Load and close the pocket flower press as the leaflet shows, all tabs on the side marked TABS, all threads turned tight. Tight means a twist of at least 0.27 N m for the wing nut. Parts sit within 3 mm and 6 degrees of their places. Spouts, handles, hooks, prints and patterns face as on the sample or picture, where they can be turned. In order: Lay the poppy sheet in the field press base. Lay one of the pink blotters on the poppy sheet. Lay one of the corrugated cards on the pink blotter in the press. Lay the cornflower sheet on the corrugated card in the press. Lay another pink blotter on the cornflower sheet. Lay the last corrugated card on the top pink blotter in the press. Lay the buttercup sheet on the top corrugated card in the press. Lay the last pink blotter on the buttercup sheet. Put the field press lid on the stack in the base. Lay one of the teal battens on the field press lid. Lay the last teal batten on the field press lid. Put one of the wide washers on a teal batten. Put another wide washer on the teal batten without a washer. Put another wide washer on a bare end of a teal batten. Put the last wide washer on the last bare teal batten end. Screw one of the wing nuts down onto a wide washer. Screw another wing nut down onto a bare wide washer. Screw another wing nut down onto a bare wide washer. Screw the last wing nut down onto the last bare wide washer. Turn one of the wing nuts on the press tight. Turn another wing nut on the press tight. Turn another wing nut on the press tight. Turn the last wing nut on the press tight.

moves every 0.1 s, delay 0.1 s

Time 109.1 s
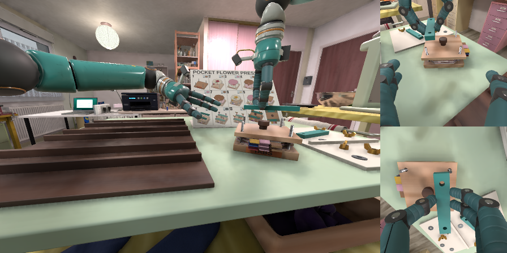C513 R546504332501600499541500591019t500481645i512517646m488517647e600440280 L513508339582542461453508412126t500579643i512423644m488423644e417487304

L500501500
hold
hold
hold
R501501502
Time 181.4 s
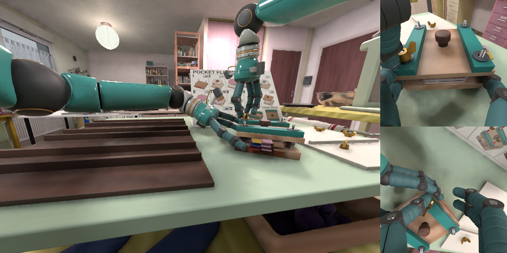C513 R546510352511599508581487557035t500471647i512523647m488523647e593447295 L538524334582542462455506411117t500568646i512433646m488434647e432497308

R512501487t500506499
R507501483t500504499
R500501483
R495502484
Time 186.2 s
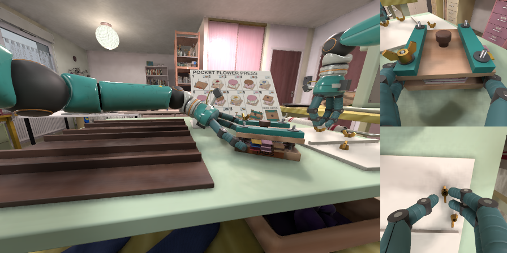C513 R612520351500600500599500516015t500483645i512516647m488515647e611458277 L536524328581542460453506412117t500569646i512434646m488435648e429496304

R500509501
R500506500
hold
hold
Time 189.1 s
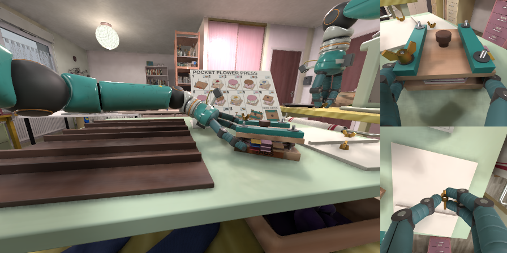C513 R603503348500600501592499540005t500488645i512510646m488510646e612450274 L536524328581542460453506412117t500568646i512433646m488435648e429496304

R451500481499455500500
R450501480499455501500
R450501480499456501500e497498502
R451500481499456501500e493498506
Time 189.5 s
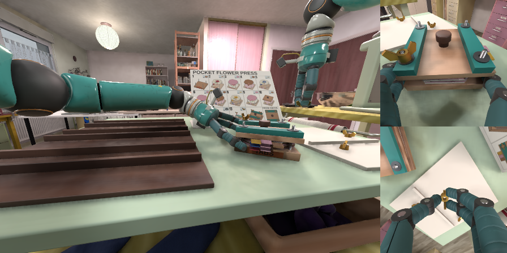C513 R582502340501600500546499589005t500488645i512510646m488510646e613448272 L536524328581542460453506412117t500568646i512433646m488435648e429496304

R451500481500456501500e491498508
R451500481500455501500e489500510
R451500481500455500500e486499512
R451501480499455500500e482500515
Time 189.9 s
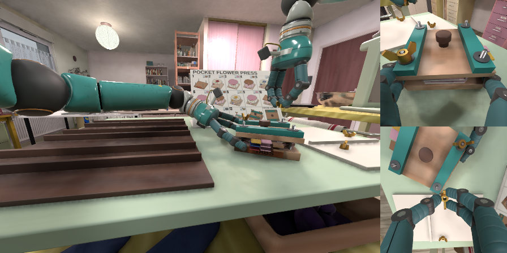C513 R564502339500600501486499599005t500488645i512510646m488510646e612448283 L538525334582542462455506411117t500568646i512433646m488435648e432497308

R451500481499456500500e480502516
R454502482499458500500e480502515
R466507487500469501500
R480512492500482501500
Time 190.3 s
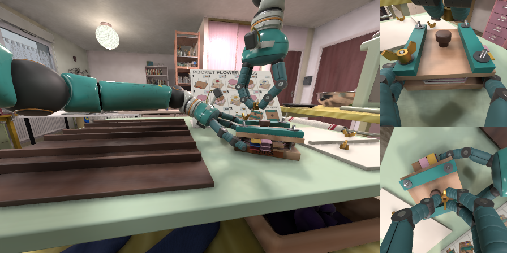C513 R540503329501600500421500562005t500488645i512510646m488510646e603448290 L538525334582542462455507411117t500568646i512433646m488435648e432496308

R492510497499492500500
hold
R500500500
hold
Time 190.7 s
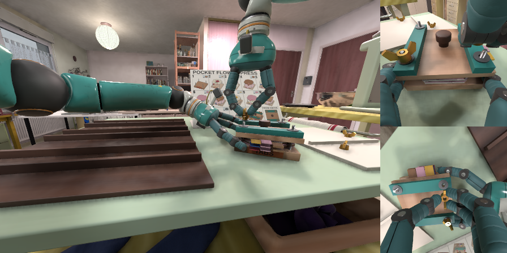C513 R533506321500600500413500549005t500488645i512510646m488510646e597450285 L536524328581542460453506412117t500568646i512433646m488435648e429496304

hold
hold
R498503495
R496506490
R497506492
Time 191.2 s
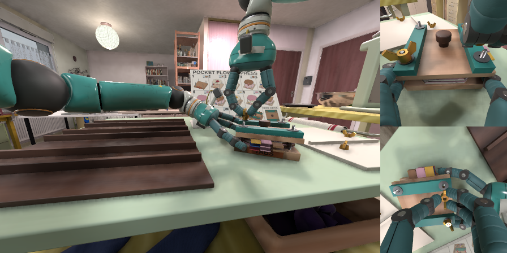C513 R532506320500600500413500549005t500488645i512510646m488510646e597450285 L536524328581542460453506412117t500568646i512433646m488435648e429496304

R499505496
R500505499
R500505500
R500505500
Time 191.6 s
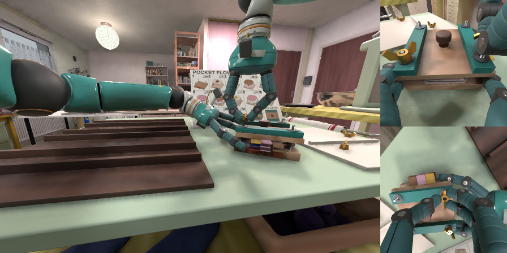C513 R531509318500600500413500549005t500488645i512510646m488510646e598451285 L536524328581542460453506412117t500568646i512433646m488435648e429496304

R500505500
hold
R500501500
hold
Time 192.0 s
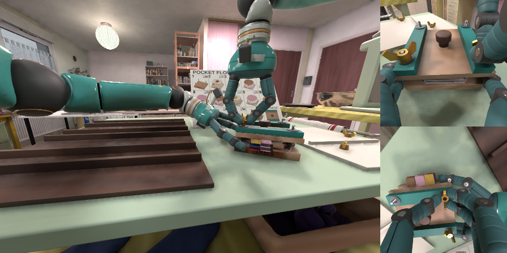C513 R531510317500600500413500549005t500488645i512510646m488510646e598452285 L536524328581542460453506412117t500568646i512433646m488435648e429496304

hold
R500501500500521500500
R500501500500543500500e499494499
R500501500500550500500
R499501499500547500500t500504498i500497499
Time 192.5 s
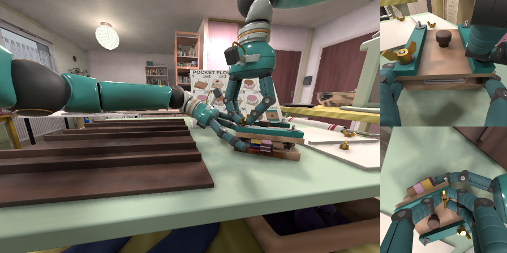C513 R531510317500600500440500580005t500488645i512510646m488510646e598451285 L536524328581542460453506412117t500568646i512433646m488435648e429496304

R499500500501529501500t500501500i500499500m500499500
R498500500502513501500t500499500i500501500m500501500
R498500501504519500500t500498500i500502500m500502500
R498499502504533500500t500497500i500504500m500503500e498492499
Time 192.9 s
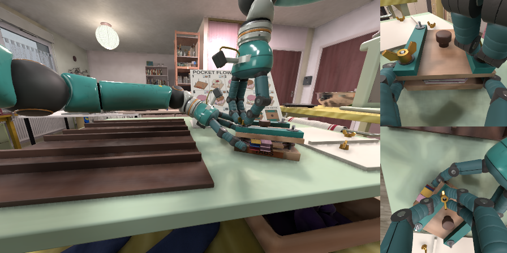C513 R530510317499600502477498597007t500487645i512510646m488512647e598449284 L536524328581542460453506412117t500568646i512434646m488435648e429496304

R496498503504539500500t500496500i500505500m500504500
R496498506505541499500t500490500i500511501m500511500
R498499509505541498500t500490500
R500498513504541499500t500491499i500507500m500507499e488492504
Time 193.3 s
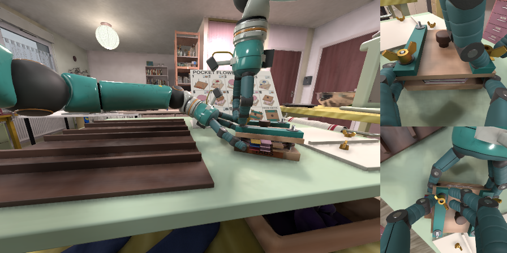C513 R530510319504600509535490593022t500479646i512518647m488519647e596447285 L536524328581542460453506412117t500568646i512434646m488435648e429496304

R504498513503541499500t500495499m500502500
R509499512502539498500 Lt500465502i500513502m500537502
R513500510501524498500i500501500
R515500507t500503500
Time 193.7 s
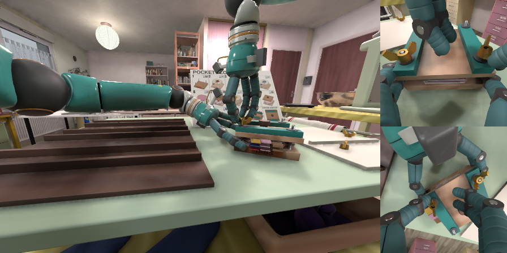C513 R534509330511599508579486560035t500470645i512522646m488523647e594444293 L538525334582542461455506411117t500568646i512433646m488435648e432497308

R516501502500501500500t500504500 Lt500467503i500513503m500536502
R515501497t500506500
R513501490t500507499 Lt500470503i500511502m500534502
R510501485t500506499 Lt500471503i500510502
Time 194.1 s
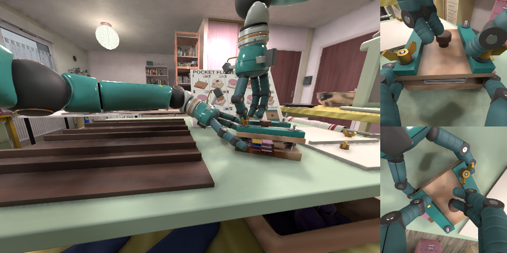C513 R540509331512599508581486557033t500473646i512523646m488523647e598445291 L538524333582542461455506411117t500568646i512433646m488435648e432497308

R503501483 Lm500532502
R497501484t500502500 Lt500472504m500532503
R491501486
R487501490t500497501 Li500509502m500530503
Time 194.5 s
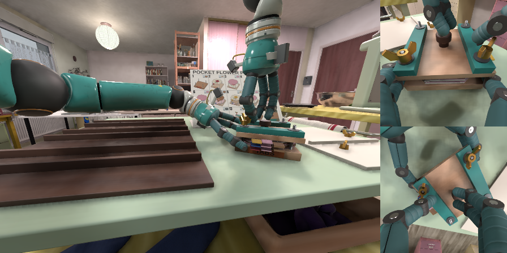C513 R541509324512599508581486557025t500480644i512523646m488523647e601444289 L538525333582542462455506411117t500569646i512434646m488435648e432497308

R484501497t500495502e488496506
R484501503500500500500t500494502 Lt500469503i500510502m500532502
R487501509 Lt500467503
R491500514t500495501 Li500511503m500533503
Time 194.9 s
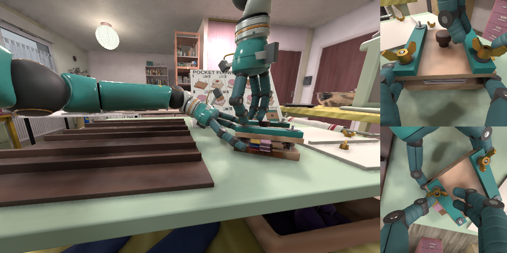C513 R535510324512599508581486557028t500478645i512523646m488523647e597443292 L538525334582542462455507411118t500569646i512433646m488435648e432497308

R497500516t500496501 Lt500468503
R503500516 Lt500469503
R509500513 Lt500468503i500512503m500534503
R513501509t500502500
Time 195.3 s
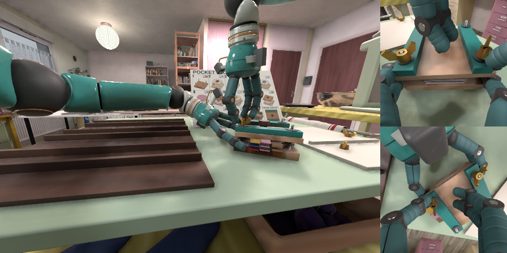C513 R534509330512599508581486558034t500471647i512523646m488523647e594444294 L538525334582542462455507411118t500568646i512433646m488434647e432497308

R515501503t500504499 Lt500466503i500513503m500535503
R516501498t500505499
R514501491t500505498
R510501486t500505499
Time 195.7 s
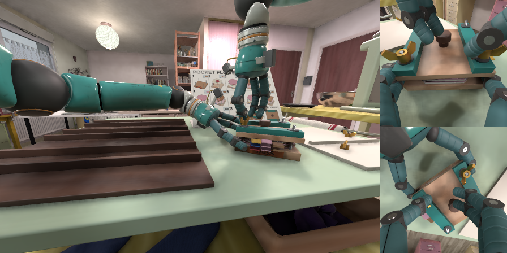C513 R540510331511599508581486557032t500473646i512523646m488523647e598445292 L538525333582542462455507411117t500568646i512433646m488434648e432497308

R504501483t500504499
R498501483
R492501486 Lt500467503i500513503
R487501490t500497501
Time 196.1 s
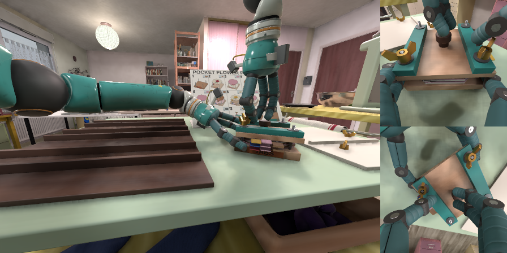C513 R541510324512599508581486557025t500480644i512523646m488523647e602445289 L538525333582542462455507411117t500568646i512433646m488434648e432497308

R484501496t500496501e488496506
R484501503t500495501
R487500509t500495501
R491500513t500495501
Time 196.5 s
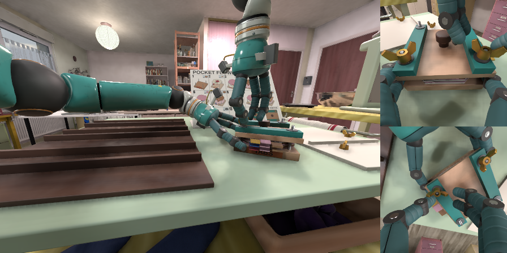C513 R533510318512599508582485556028t500478645i512523646m488523647e594443285 L536524328581542460453507412117t500568646i512433646m488435648e429496304

R497500516t500496501
R502500516
R508500513
R513501509
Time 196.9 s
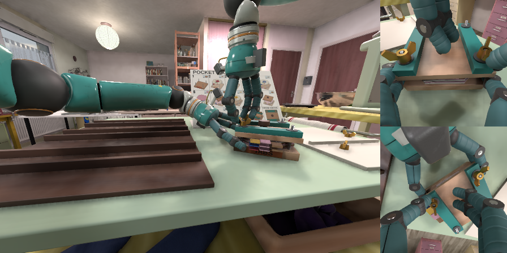C513 R532509324512599508582486556034t500472646i512523646m488523647e591444287 L536524328581542460453507412117t500568646i512433646m488434648e429496304

R516501504t500503499
R516501499t500504499
R514501492t500505499
R511501486t500505499
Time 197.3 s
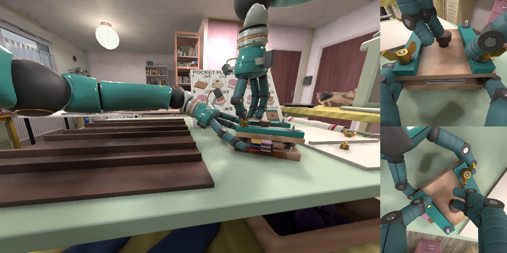C513 R538510325512599508582486555033t500473646i512523646m488523647e595445285 L536524327581542460453506412117t500568646i512433646m488435648e430496304

R505501483
R498501483t500502500
R492501486e498496500
R488501489t500498501e493496503
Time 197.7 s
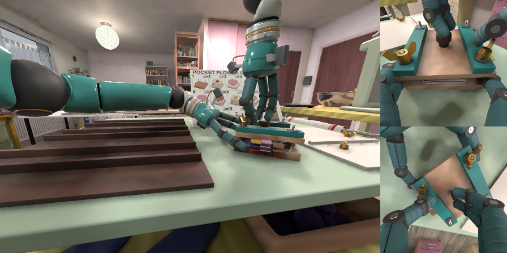C513 R539510319512599508582486555026t500480644i512523646m488523647e599445282 L536524327581542460453506412117t500568646i512433646m488435648e429496304

R485501496t500496501e489498506
R484500502t500495501e486500508
R486500508t500495501e488500507
R490500513t500495501
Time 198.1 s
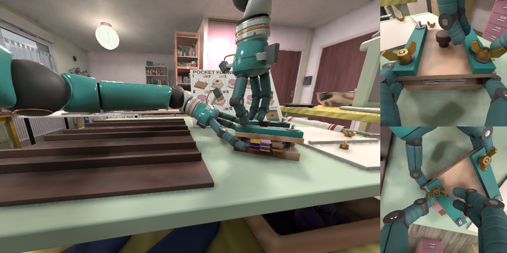C513 R535510323512599508581486557028t500478645i512523646m488523647e597444292 L538525334582542461455506411117t500568646i512433646m488435648e432497308

R496500516
R502501516
R508501514
R512500510
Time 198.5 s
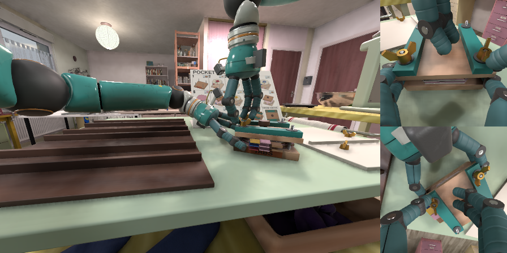C513 R534510330512599508581486558034t500472646i512523646m488523647e594445294 L538525334582542461455506411117t500568646i512433646m488435648e432497308

R515500504t500503500
R516501499t500504499
R515501492t500506499
R512501487t500506499
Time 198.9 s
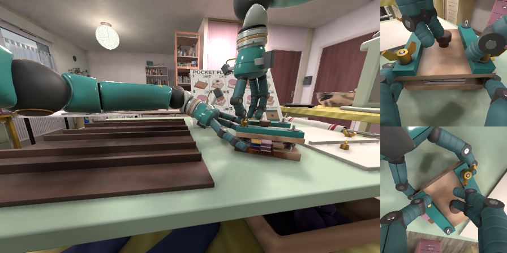C513 R540510331511599508581486557033t500472646i512523646m488523647e598445292 L538525333582542461455506411117t500568646i512433646m488435648e432497308

R506501484
R501501483
R499501488
Rt500497501
